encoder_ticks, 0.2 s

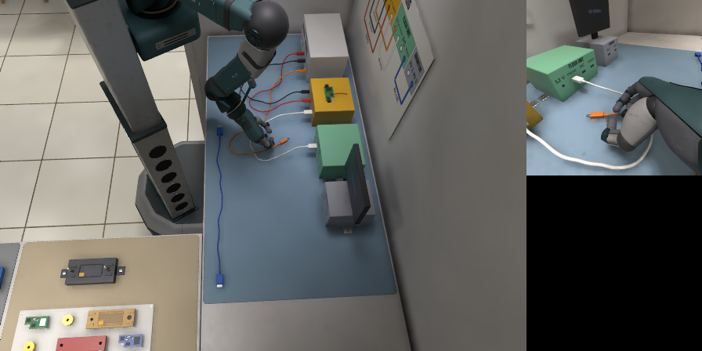R joints 66 86 128 -85 59, 236 -307 29, 65 -18 -74, -34 -94 -7, 6, tips 17 32 106, 18 62 107, 6 43 74. Torso joints 847. Base. Camera -171 -873 1076, 26 39 -88, 85 -53 1
2800,3027,3503,1086,2724,6,17,32,106,18,62,107,6,43,74,847,0,0,2048

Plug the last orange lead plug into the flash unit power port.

2800,3023,3501,1097,2730,7,18,31,107,18,63,108,6,44,74,847,0,0,2048
